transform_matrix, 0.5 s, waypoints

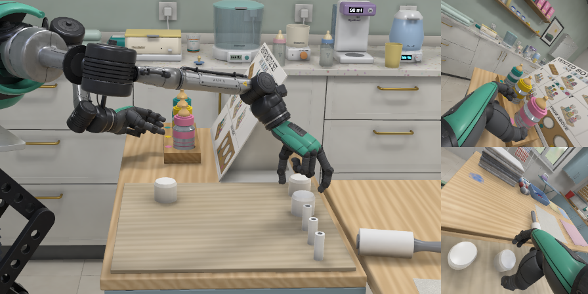R 477 -638 79, 1 0 -100, 50 -87 0, 72, tips 15 3 124, 24 90 125, 7 90 125, -10 40 66, -21 39 60. L 419 -158 88, 80 -48 -36, -52 -85 0, 66, tips 15 -6 124, 24 -87 126, 7 -88 125, -10 -40 66, -22 -39 59. Base. Camera -542 -1703 642, 57 76 -32, 80 -59 2
right matrix: 0.866 0.500 0.008 0.477 0.500 -0.866 0.000 -0.638 0.007 0.004 -1.000 0.079; gripper: 0.072; thumb: 0.015 0.003 0.124; index: 0.024 0.090 0.125; middle: 0.007 0.090 0.125; ring: -0.010 0.040 0.066; little: -0.021 0.039 0.060
left matrix: 0.308 -0.519 0.797 0.419 -0.191 -0.855 -0.482 -0.158 0.932 -0.004 -0.363 0.088; gripper: 0.066; thumb: 0.015 -0.006 0.124; index: 0.024 -0.087 0.126; middle: 0.007 -0.088 0.125; ring: -0.010 -0.040 0.066; little: -0.022 -0.039 0.059
base: 0.000 0.000 0.000

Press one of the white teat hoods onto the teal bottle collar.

right matrix: 0.866 0.500 0.008 0.478 0.500 -0.866 0.000 -0.642 0.007 0.004 -1.000 0.055; gripper: 0.044; thumb: 0.015 0.019 0.124; index: 0.024 0.075 0.125; middle: 0.007 0.075 0.126
left ring: -0.010 -0.040 0.065; little: -0.021 -0.039 0.059
